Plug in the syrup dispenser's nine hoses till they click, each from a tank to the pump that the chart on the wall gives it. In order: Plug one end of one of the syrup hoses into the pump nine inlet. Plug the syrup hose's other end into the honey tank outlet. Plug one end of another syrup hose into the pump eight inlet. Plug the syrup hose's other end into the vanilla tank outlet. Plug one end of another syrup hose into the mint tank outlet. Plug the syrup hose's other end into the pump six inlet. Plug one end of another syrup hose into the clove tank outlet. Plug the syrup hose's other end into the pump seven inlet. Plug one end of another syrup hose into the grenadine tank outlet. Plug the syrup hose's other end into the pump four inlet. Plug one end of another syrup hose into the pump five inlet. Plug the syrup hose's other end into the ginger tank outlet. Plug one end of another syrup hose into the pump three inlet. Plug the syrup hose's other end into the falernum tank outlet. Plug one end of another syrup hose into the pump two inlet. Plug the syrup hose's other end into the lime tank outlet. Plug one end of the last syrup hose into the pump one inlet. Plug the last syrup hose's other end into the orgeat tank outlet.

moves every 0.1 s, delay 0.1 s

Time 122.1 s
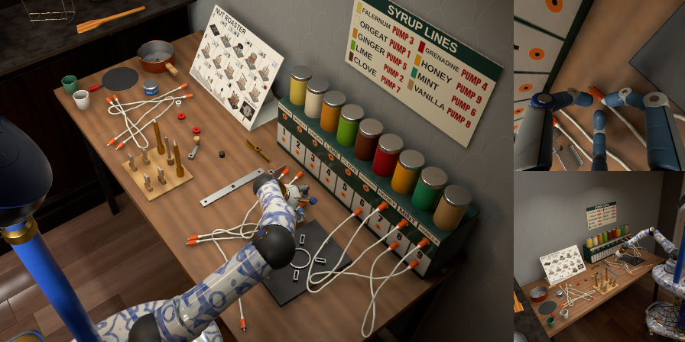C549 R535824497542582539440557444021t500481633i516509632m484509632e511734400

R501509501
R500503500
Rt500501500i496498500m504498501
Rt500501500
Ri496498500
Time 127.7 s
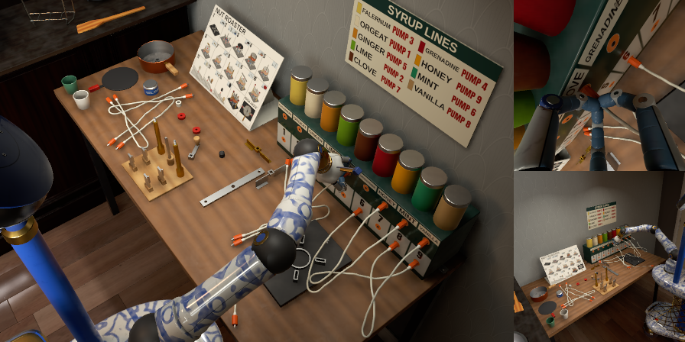C549 R563788496547581536436559451001t500493629i509502634m491502635e511730396

Rt500496501i496501494m504501494
R498500498t500490503i506506498m495506498
R498499498t500490504i507508499m493508499
R498499498t500491503i508508500m492508500
R498498499t500497502i504503501m496503501
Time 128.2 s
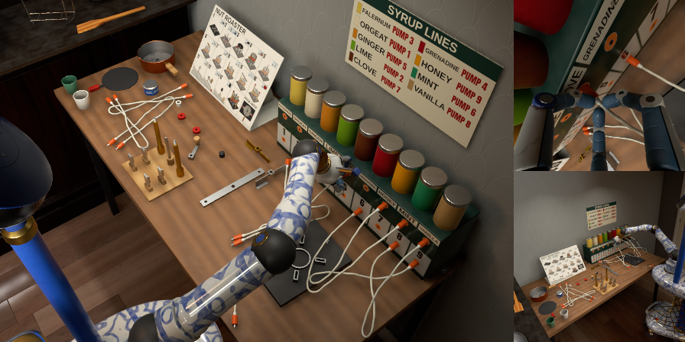C549 R562788495547581536436559450016t500484632i514508632m487508632e510730395

R496492497t500498501
R494485495
R493485493497497500500t500501500i499499500
R492490493493493499500
R492496492488486497500
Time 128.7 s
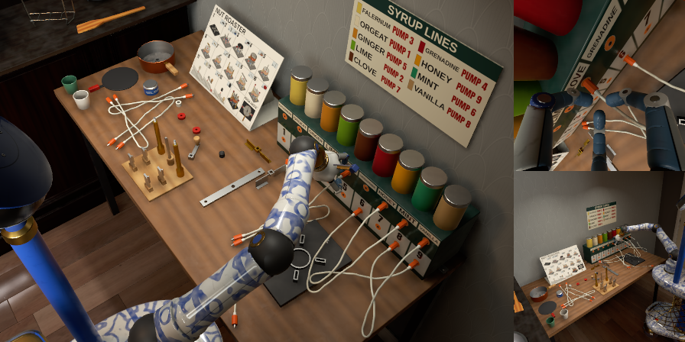C549 R559782493546582535438558446021t500482633i516509633m484509633e509726393

R491500491483480496500
R490503488480477496500
R488505486480475496500
R486505484481475497500e503501496
R485506482481475498500
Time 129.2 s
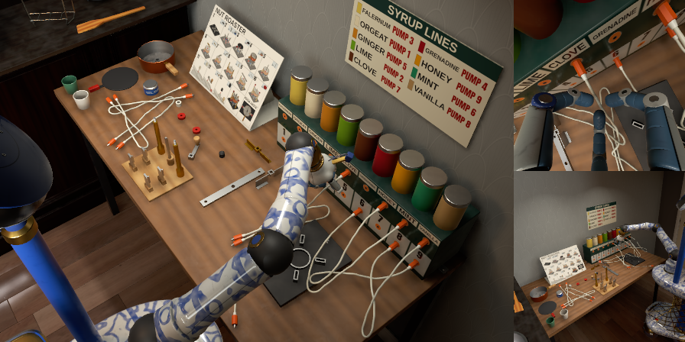C549 R553784486541588524472537412020t500482633i515509632m484509633e509725392

R484508481481475499500
R482508480482475499500
R482508478482475500500
R481509477483475501500
R480510476483474502500
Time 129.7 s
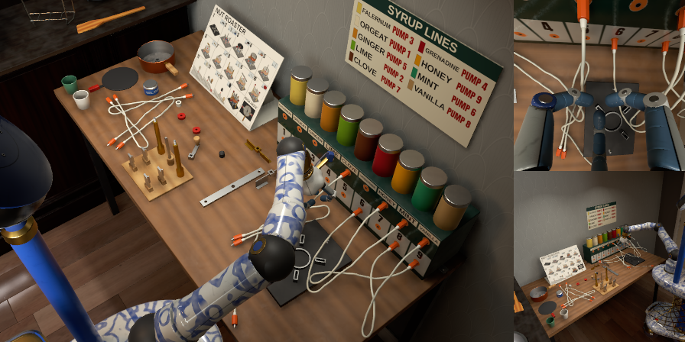C549 R544788474535593511520504402020t500482633i515509632m484509633e509724388

R479509475483474503500
R478510474483474504500
R478511474484474505500e504502490
R478510474485474505500e505503489
R477511473485473506500
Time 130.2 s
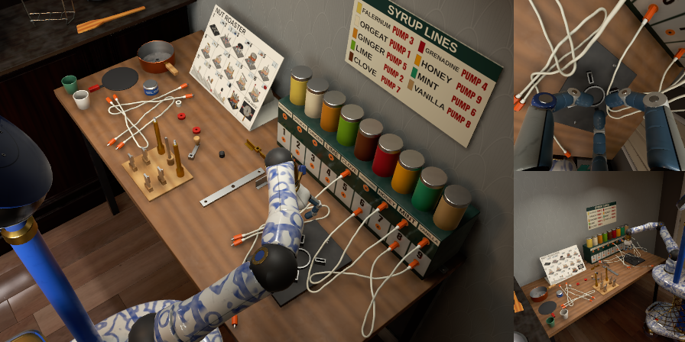C549 R532794460528596498565480427020t500482633i515509632m484509633e510723381

R477511473485473507500
R477511472485473508500
R477511472485473509500
R476510473486473509500
R477511474487474510500e507508492
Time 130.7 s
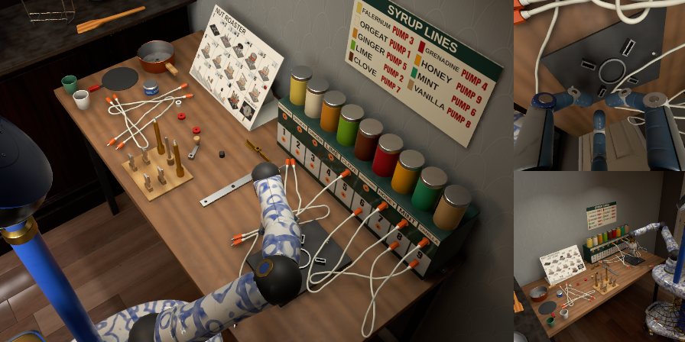C549 R519800444521597484594476477020t500482633i515509632m484509633e512724375

R477511474487474511500e508511493
R478511474488474511500e507510494
R477510475488474512500e508511495
R478510476488474513500
R479510477489474514500
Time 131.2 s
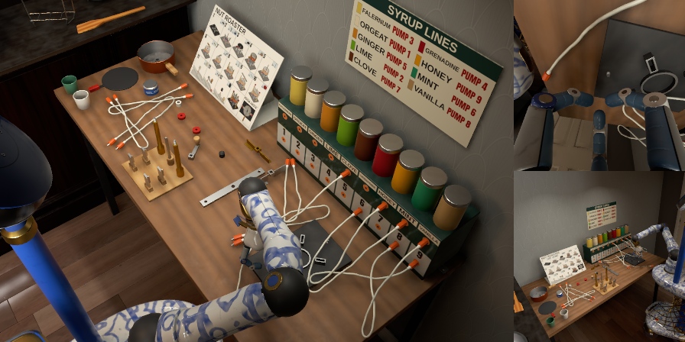C549 R506806429514595470595496531020t500482633i515509632m484509633e516728371

R480510477490475515500
R481510478490475516500
R482509480490475516500e505510502
R483508481490475516500e502504503
R485508483491475517500e500501504
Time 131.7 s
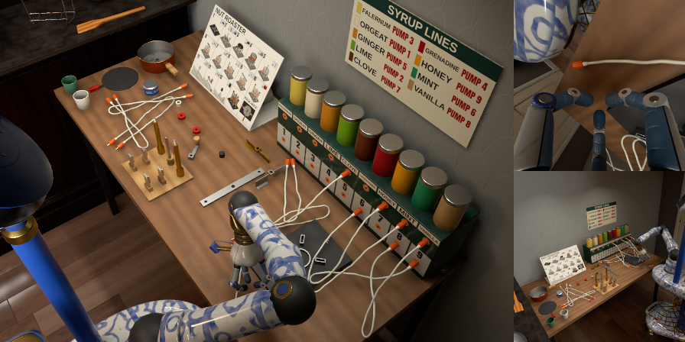C549 R496811417506590457565529570020t500482633i515509632m484509633e519735369

R486508485492476518500e501502505
R488507487492477519500e505511505
R490507489493477519500
R492507491494482515500
R494506493496488510500
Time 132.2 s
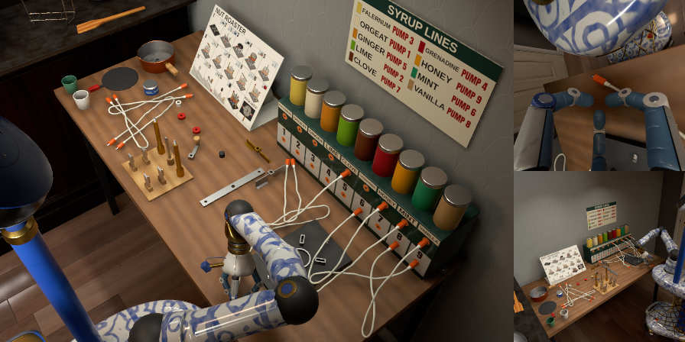C549 R489815409498584445515554583020t500482633i515509632m484509633e521739372

R496503497498494506500
R499501499
R500500500500500500500
hold
R500501499500499500500
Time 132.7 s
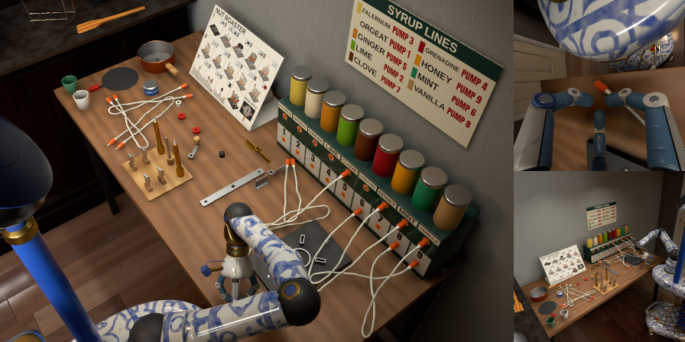C549 R487816408497582443504557582020t500482633i515509632m484509633e523743373

R498508496500497500500
R497515494500495500500
R497517494500494500500
R497517494500495500500
R498516496500497500500
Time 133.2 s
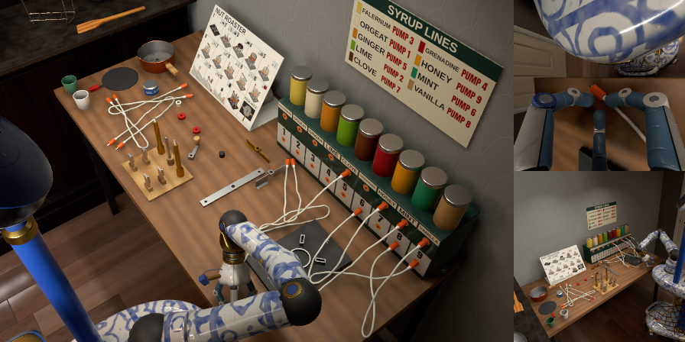C549 R486823405501582443498557582020t500482633i515509632m484509633e524745374

R500514498
R500508499
hold
Ri496498500m505498500
Rt500500499
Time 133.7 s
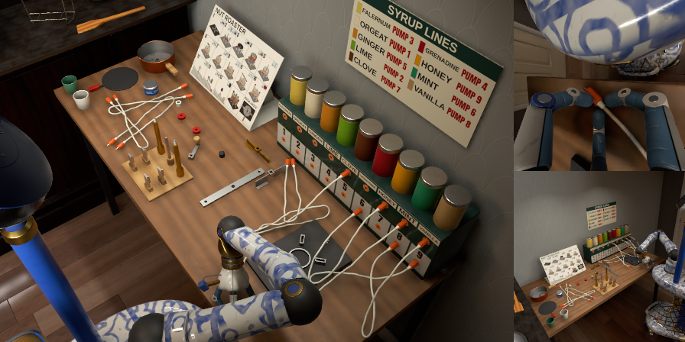C549 R486827404503582443497557582020t500481633i515508632m484508633e524748375

Rt500500499i496498500
Rt500500501i496498500m505498500
Rt500500501i496499500m505499500
Ri496499500m505499500
Rt500501500i499500499m502500499
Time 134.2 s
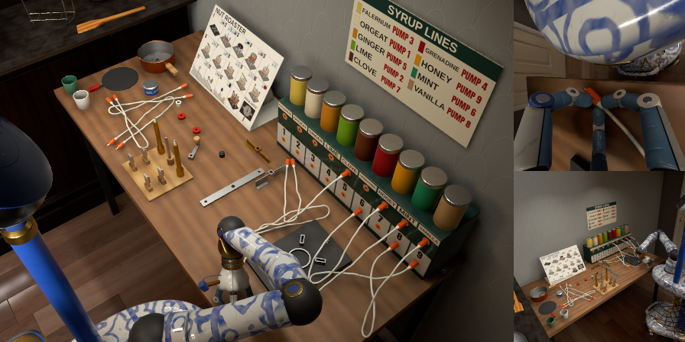C549 R486827404503582443497557582012t500481632i510505633m490505633e524748375

Rt500504499i496498497m505498497
Ri495498497m506498496
hold
R500499499i495498497
R500496499
R500493499e500499497
R500491500t500503499i494498497
R500491500m506498497
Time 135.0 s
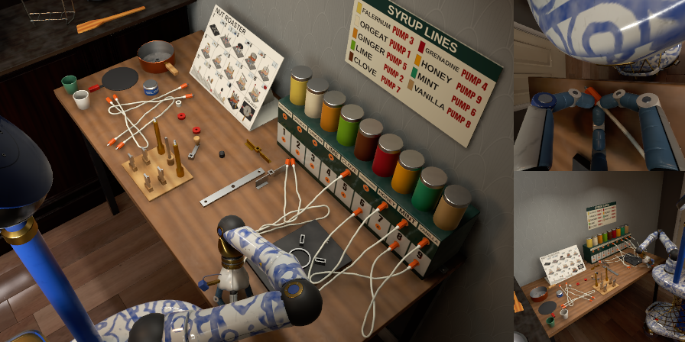C549 R486826404502582443497557582009t500484631i510504632m491504633e524748374

R500490500t500501500i495498497m505498497
R500492500
Ri495499497
hold
hold
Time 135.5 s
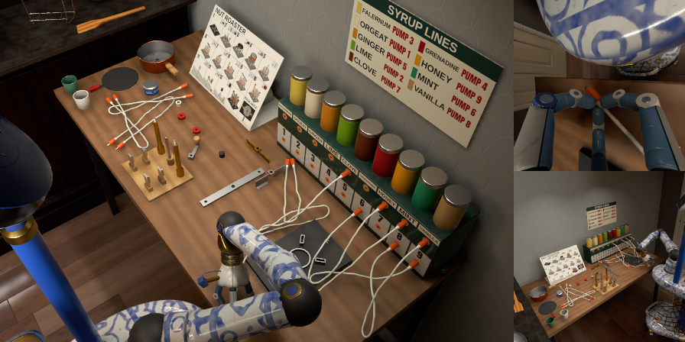C549 R486822404502582443497557582008t500485631i510504633m490504633e524745373

R502490506503506499500t500503499i492497495m508497495
R504480513507513498500t500506497i488495492m512495492
R506472518511519496500i487494491m513494491
R506467522512523496500t500506497m514494490e492481479
R507465524513524496500t500506497i486493489m515493489e492482478
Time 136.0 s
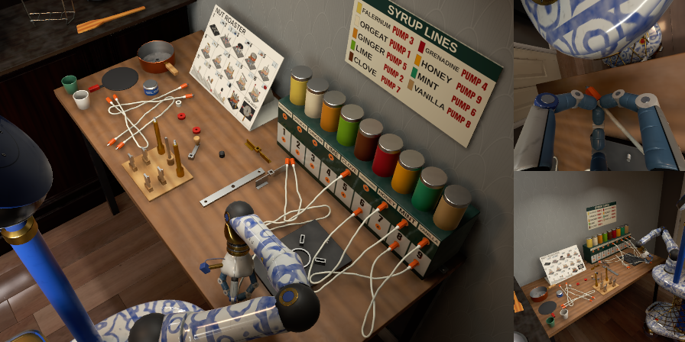C549 R488812411495588454518547587004t500489629i509502633m491502633e522739368

R507465524513524496500t500504499i484495489m516495489e490482479
R506465524513525496500m516494488
R506466525513526496500t500505498i483494487m517494487
R505471522508527497500t500506497i482494486m518493486
R504478519503529499500i481493485m519493485
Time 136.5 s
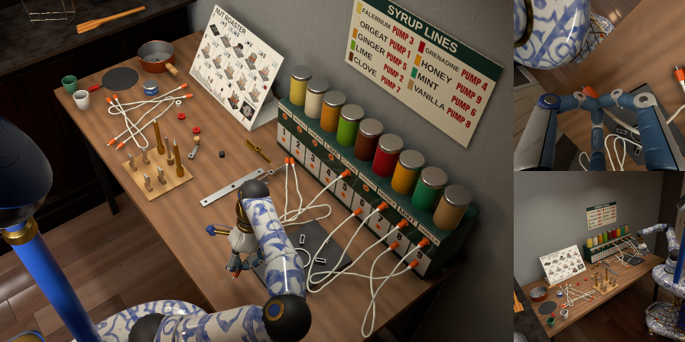C549 R491793425486597481561524576002t500491629i509501633m491501633e516729358

R503482518501531501500
R503482517500531501500t500507496i480492483m521492483
R502482517500530501500
R502483518500531501500t500508495i478492481m522491481
R503483517500531501500t500509495i478491481m522491480
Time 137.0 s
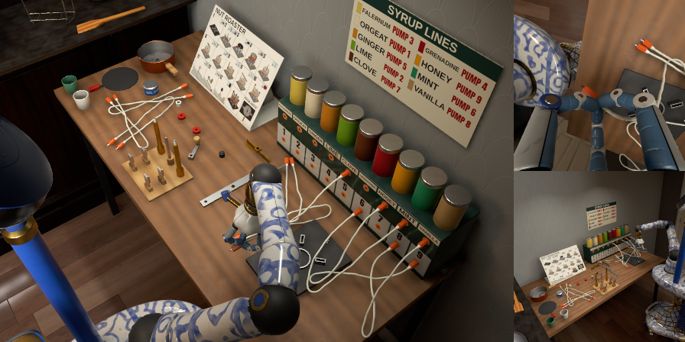C549 R492783436477597493592524530002t500491629i509501634m491501634e510721358

R503483517500531500500i477491480m523491480
R505485516500531500500e491490500
R507487515501531501500t500509494e497496498
R510490513502530502500m523490479e501502493
R511492511504530503500e504506489
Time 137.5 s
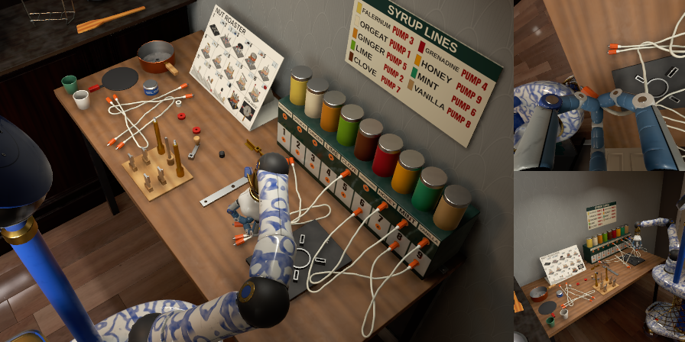C549 R495775445475597508592526472001t500492629i509501634m491501634e505715359

R512494511505530504500e506509485
R513496509506530504500e501504483
R514497509506531504500e499502482
R515497508506531504500e498502484
R516499508506530503500
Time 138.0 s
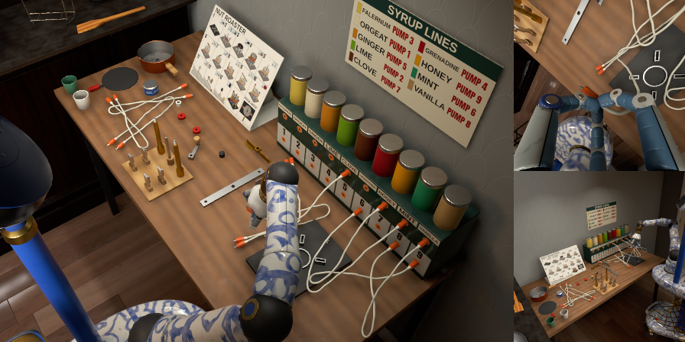C549 R502772451479593531560537429001t500492629i509501634m491501634e506717352

R516499507506530503500
R516500507506530504500e488491489
R517502506506530504500e491493491
R523504506505531502500e485487496
R527506506504530500500e478480505
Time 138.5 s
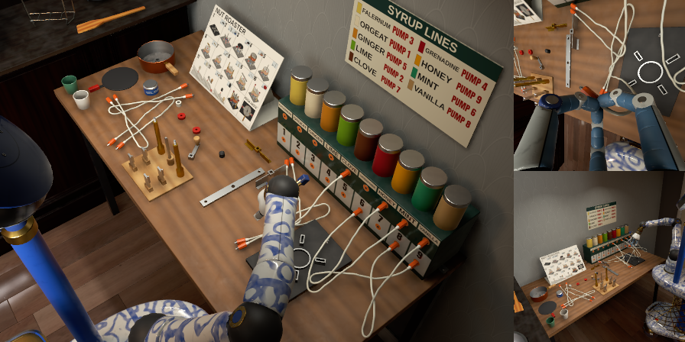C549 R514773456498587549504549413001t500492629i509501634m491501634e499712346

R532511506504531499500e474476513
R536515504504531498500e473475521
R538517502503529498500
R537516502503527498500
R534515502503527497500
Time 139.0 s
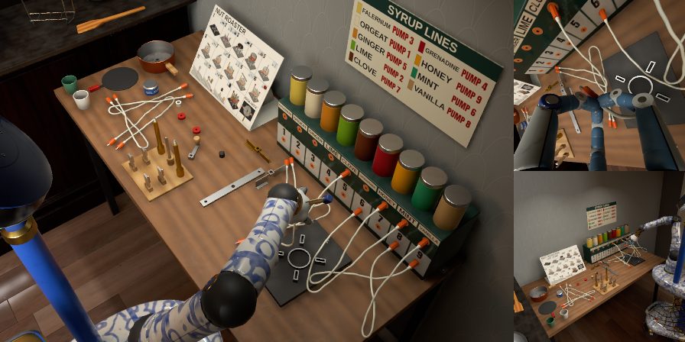C549 R532780459524584549462554425001t500492629i509501634m491501634e490703354

R529513501502524497500
R526515499499516496500
R527520498495509494500
R528527502491506492500
R529532507489507490500
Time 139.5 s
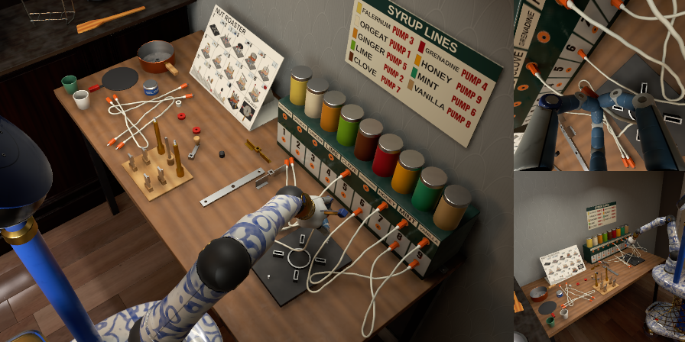C549 R548790459543582537444557439001t500492629i509501634m491501634e487700370

R531530515489507489500
R533527521490507488500
R536525519491506489500
R538523512492505491500
R538523500495503494500
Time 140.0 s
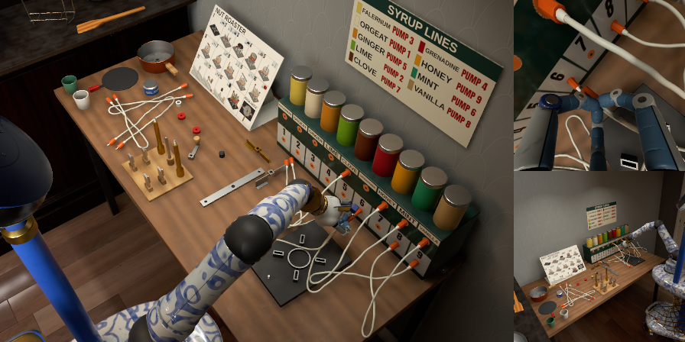C549 R567806467560578516446555436001t500492629i509501634m491501634e498713392

R534521491498501497500
R527516486
R519512488
R510506493
hold
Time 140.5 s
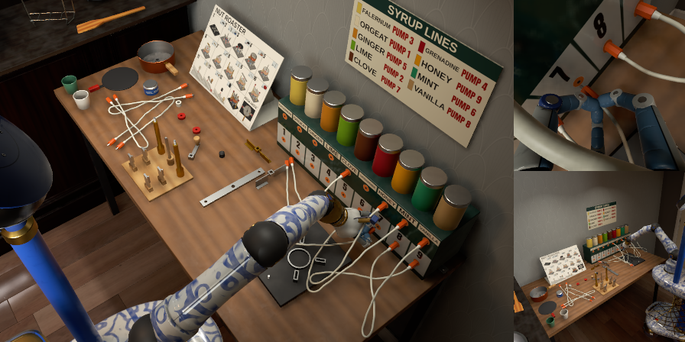C549 R582815463563577513446555436001t500492629i509501634m491501634e506724396

R501500499500500499500
hold
R500500500
hold
R502500502
R504501505499499501500
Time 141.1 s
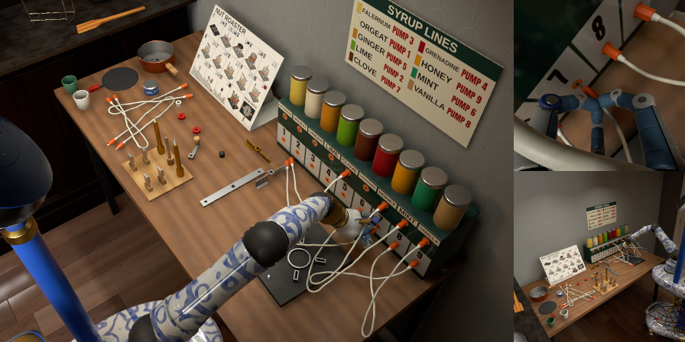C549 R583815462564576513447555436001t500492629i509501634m491501634e506724396

R505501507
R506500506
R507499505
R508499506
R510500507t500509494i477490479
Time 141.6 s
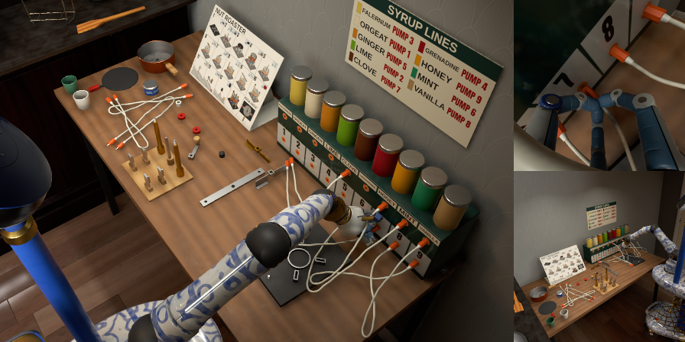C549 R585815465563577512447554435001t500493629i509502634m491502634e508727397

R511500507m524489479
R510501506
hold
R504501502i476488479
R498501498
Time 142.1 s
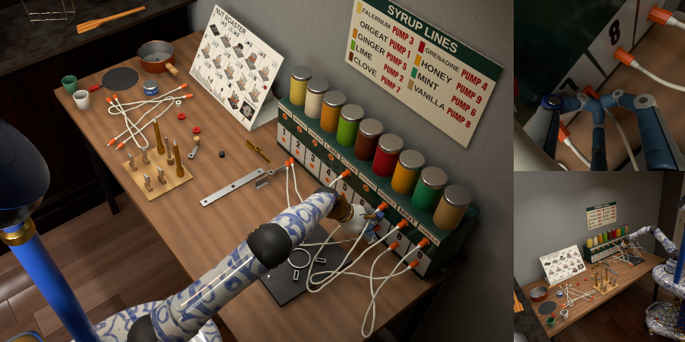C549 R586815466563577512447554435001t500494629i509504634m491504635e509729398

R497501497t500508494
hold
R499500498i476489478m524489478
hold
Rt500510493
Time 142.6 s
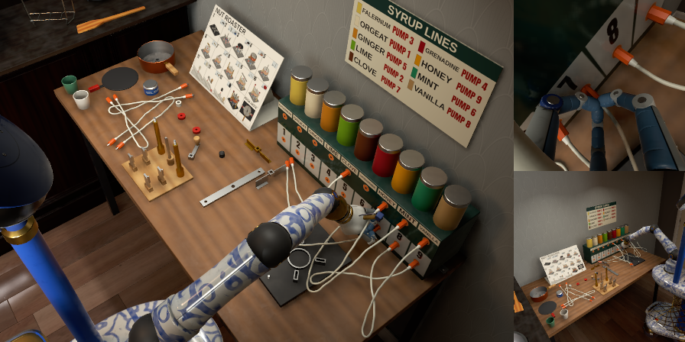C549 R586815466563577513447554435001t500493630i509502635m491502635e508728398

Rt500507494i480492481m521492481
R498500498t500499499i492499491m508498491
Rt500492502i504506496m496506496
Rt500491503i507508498m493508498
Rt500491503i508508499m492508499
Ri505504501m494505501
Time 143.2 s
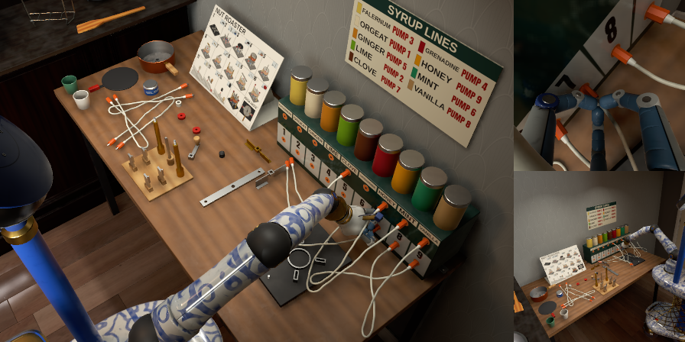C549 R585816465563577512447554435010t500486631i511505631m489505632e508727397

Rm498502501
Rt500498502i500500501
Rm501499500
R499500499
hold
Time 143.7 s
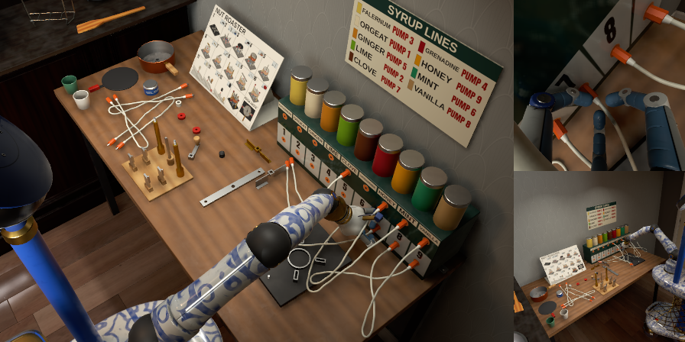C549 R585815465563577512447554435022t500481633i516509633m484509633e508727397

R499500499
R495495499
R491487499t500501499
R487482500
R484480501t500501499
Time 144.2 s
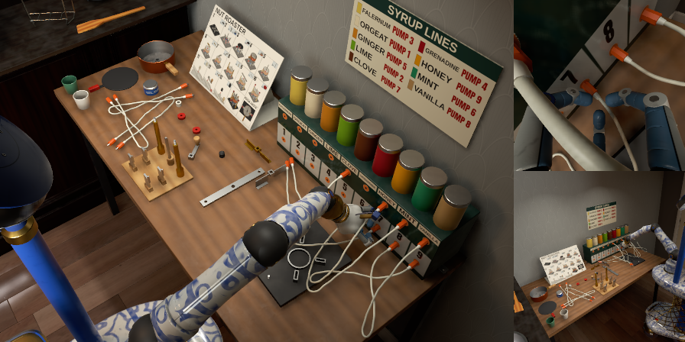C549 R582812465563577513447554435021t500481633i516509633m484509633e506725396

R479476503
R474472505t500501500
R477476504496496502500
R485485502492491503500
R492491498487485504500
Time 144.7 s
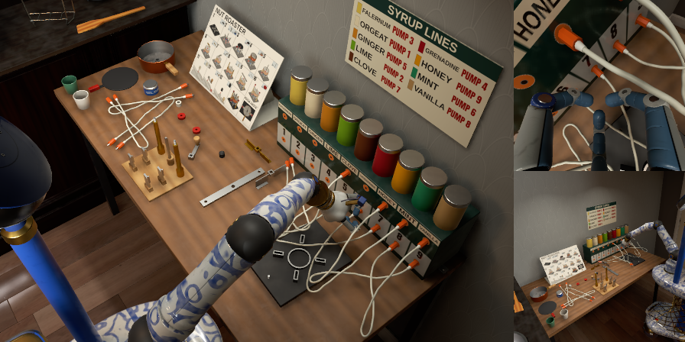C549 R570799466562578513450551430020t500482633i516509633m484509633e499715394

R494493495483479505500
R494492495482475505500
R493491494483474505500
R492490494483475505500
R492490494484474506500
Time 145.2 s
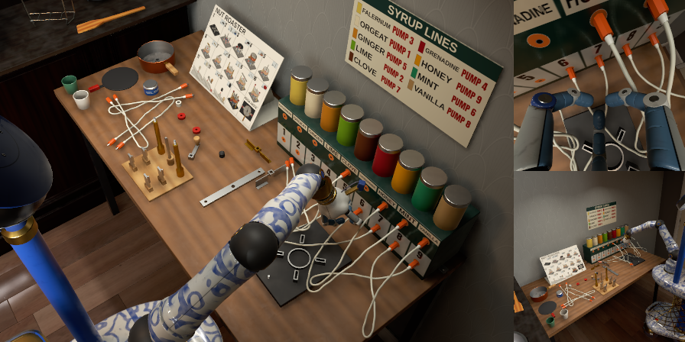C549 R566795463550586511483522404020t500482633i516509633m484509633e500714388

R493490493485473506500
R495490492486473506500
R496493495489478505500
R497496498492483504500
R498497500495489502500
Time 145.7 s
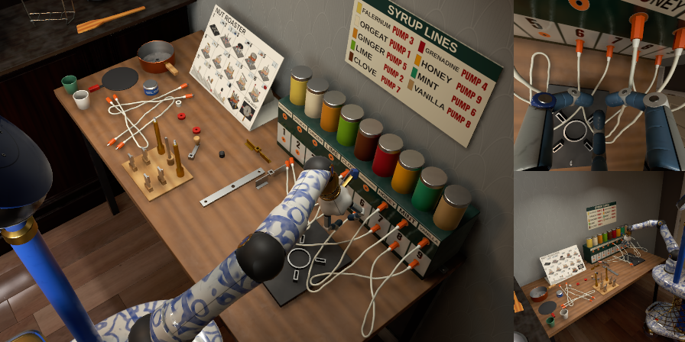C549 R562790460537592509528498404020t500482633i516509633m484509633e503716383

R499499500498496501500
hold
R500500500
hold
B500503500
B500509500
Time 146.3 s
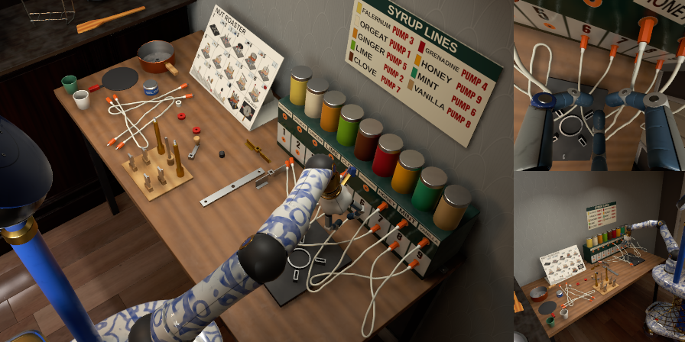C549 R562790460535593508534495406020t500482633i516509633m484509633e504717383

B500518500
B500527500
B501534500
B501540500
B500546500
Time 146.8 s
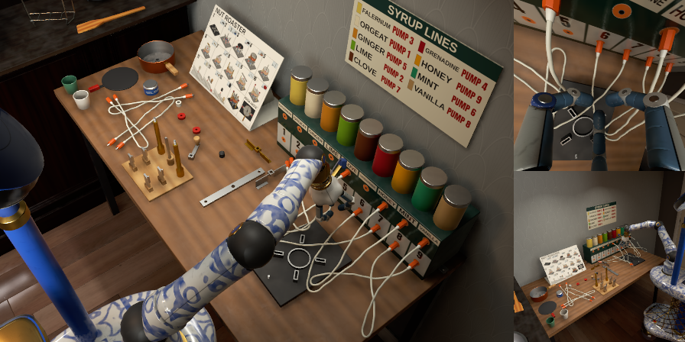C549 R555790469535593508534495406020t500482633i516509633m484509633e498717393

B500550500
B500552500
B500553500
B501551500
B501549500
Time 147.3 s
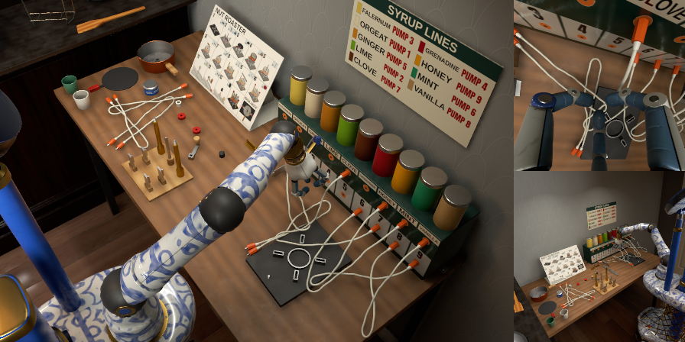C549 R539790492535593508534495406020t500482633i516509633m484509633e482717415

B500546500
B500540500
B500534500
B500527500
B500518500
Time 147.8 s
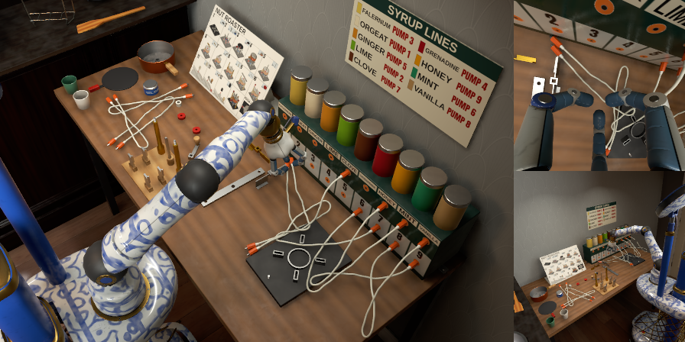C549 R525790511535593508534495406020t500482633i516509633m484509633e468717434

B500509500
hold
hold
hold
R500500500500499500500
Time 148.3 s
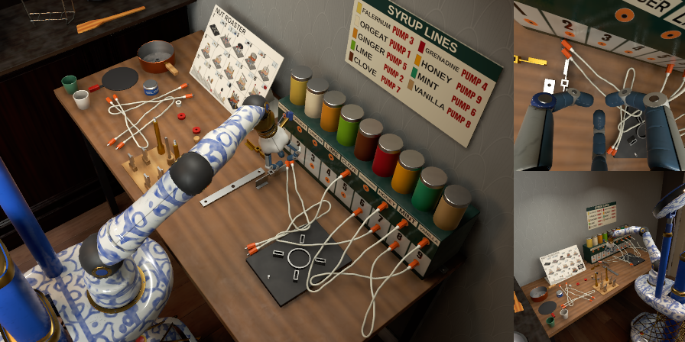C549 R522790515535593508534495406020t500482633i516509633m484509633e465717438

R501504501498494501500
R502510501495488503500
R503516503492480505500
R503521504490474506500
R504525504491471506500
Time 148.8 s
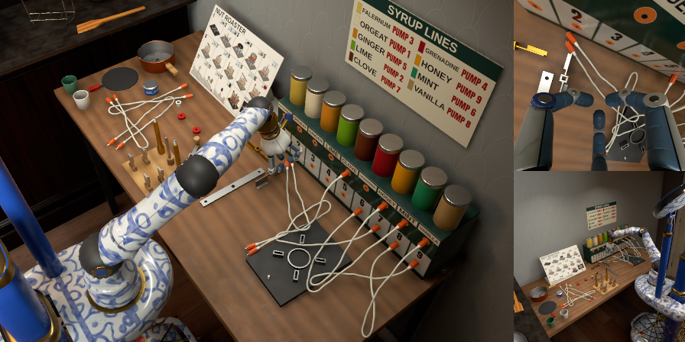C549 R523794516530595507551491414020t500482633i516509633m484509633e469721439

R505527505492470506500
R505528505493470506500
R505529505493470507500
R505527504494469507500
R503524505496470507500
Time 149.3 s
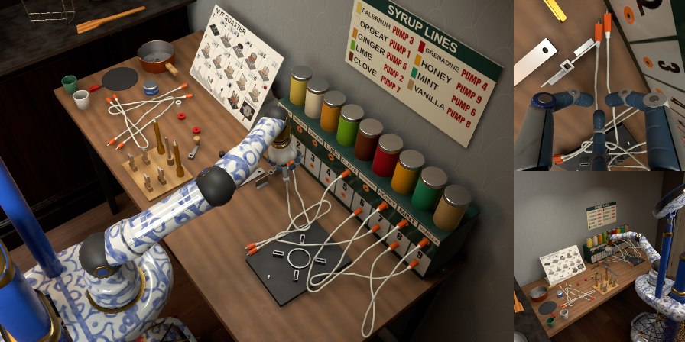C549 R525809518514599505590489457020t500482633i516509633m484509633e477737444

R502518503497477505500
R502513501498483503500
R501506501499491502500
hold
hold
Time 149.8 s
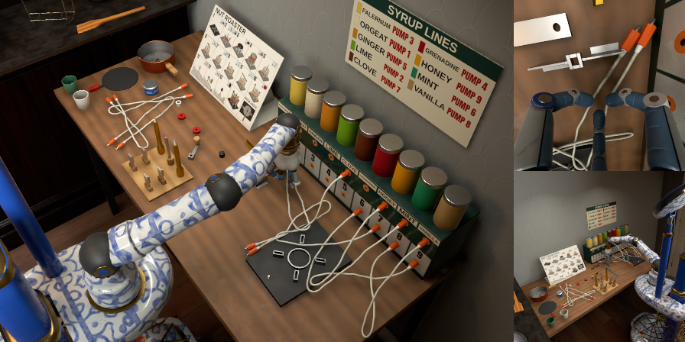C549 R526818519504600503600496495020t500482633i516509633m484509633e480748450

hold
hold
R501508497500497500500
R502515495500494500500
R503518496500494500500
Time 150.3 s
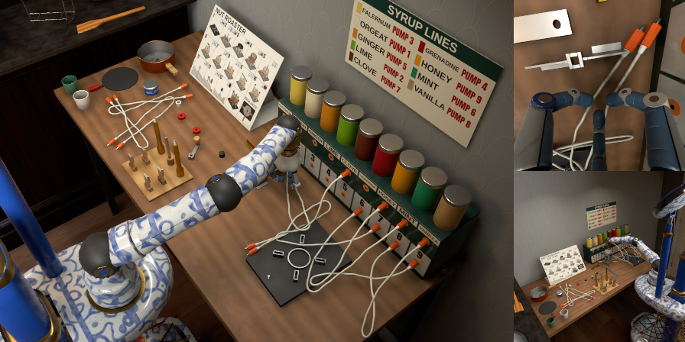C549 R527821519504600503600496499020t500482633i516509633m484509633e480749449

R502517497500495499500
R500516498
R500513499
R500507499
R500502500
